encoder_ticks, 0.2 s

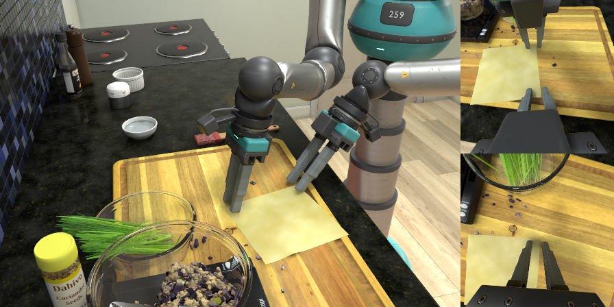R joints 47 -16 15 67 150 98 29, 550 -160 34, 20 -14 -97, -62 -78 -2, 21. L joints 73 24 -99 106 37 -56 60, 444 -76 36, 49 -39 -78, -62 -78 0, 21. Torso joints 329. Camera 1087 133 517, -74 -41 -53, -47 88 -2
2584,1866,2221,2811,3758,3161,2380,21,2875,2319,927,3253,2471,1411,2725,21,329

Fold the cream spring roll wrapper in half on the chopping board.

2587,1868,2222,2795,3756,3154,2385,21,2873,2315,925,3242,2475,1417,2721,21,329
